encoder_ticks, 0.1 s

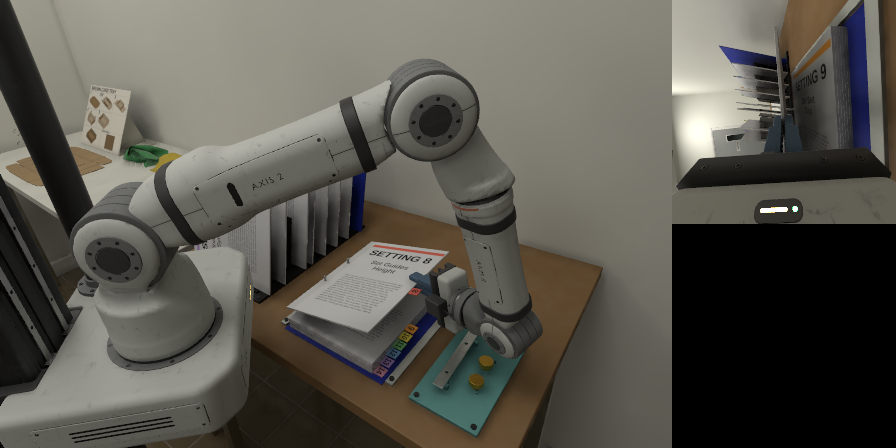R joints 7 65 99 59 87 100, 490 142 87, -37 91 -20, 13 -16 -98, 3. Torso joints 583. Base. Camera 280 -510 609, 8 87 -49, 99 -14 -8
2125,2792,3173,2722,3033,3185,3,583,0,0,2048

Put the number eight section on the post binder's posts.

2125,2823,3154,2722,3028,3176,0,584,0,0,2048
